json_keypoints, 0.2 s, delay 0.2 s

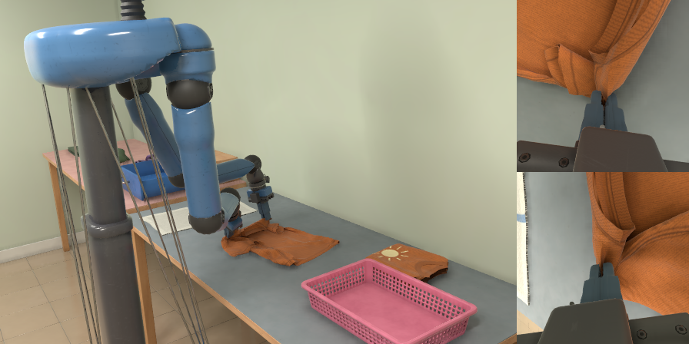R 369 191 51, 24 56 -80, 25 -83 -50, 3. L 568 242 54, 14 -13 -98, -38 91 -18, 6. Base. Camera -467 -1427 759, 50 83 -25, 85 -53 -6
{"right": {"points": [340.2, 123.9, 146.9, 366.1, 200.3, 57.3, 371.9, 181.1, 45.6]}, "left": {"points": [550.9, 257.4, 171.5, 563.0, 253.4, 51.5, 573.0, 229.7, 56.1]}, "base": [0.0, 0.0, 0.000]}

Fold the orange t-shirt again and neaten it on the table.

{"right": {"points": [335.2, 148.2, 135.4, 360.7, 222.4, 44.0, 365.9, 204.9, 33.7]}, "left": {"points": [547.4, 279.2, 158.2, 557.7, 276.9, 38.0, 568.0, 253.0, 42.2]}, "base": [0.0, 0.1, 0.000]}
